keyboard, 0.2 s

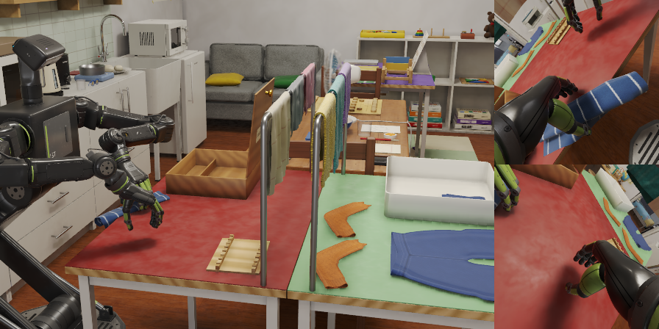R -307 693 1633, 0 100 0, 89 0 46, 50, tips 15 14 125, 21 79 126, 4 80 125, -12 80 122, -27 82 109. L -380 725 1880, 1 100 -3, -77 2 63, 83, tips 15 2 125, 21 -96 126, 4 -96 125, -13 -97 122, -28 -96 107. Base. Camera 1527, 0 30 95, 100 1 0

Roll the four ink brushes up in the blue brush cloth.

L> f4 w1 x1 little 0 1 0
